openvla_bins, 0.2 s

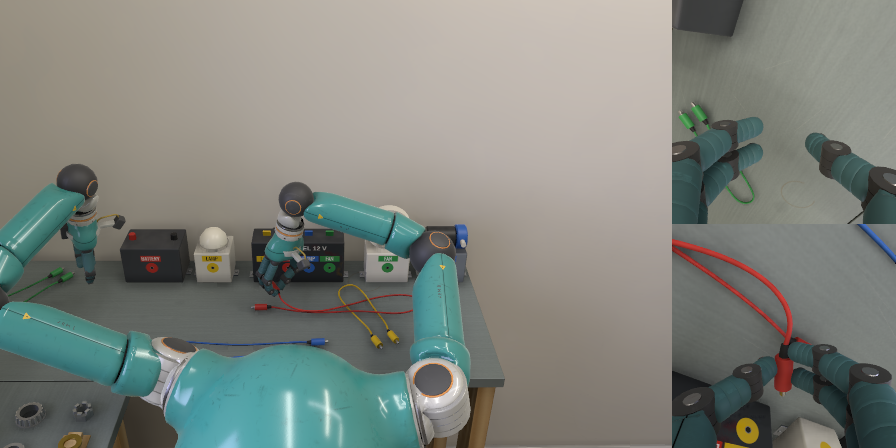R -135 139 1431, -23 81 54, -75 21 -63, 8, tips 0 -13 145, 12 11 146, -12 12 147. L -531 96 1360, -17 74 65, 41 65 -64, 32, tips 0 25 146, 12 -24 147, -12 -24 147. Base. Camera 905, 1 -86 -50

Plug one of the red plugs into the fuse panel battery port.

136 124 138 109 172 170 0 128 128 128 128 128 128 128 128 128 128 128 128 128 128 128 66 128 128 128 128 128 128 128 128 128 128 128 128
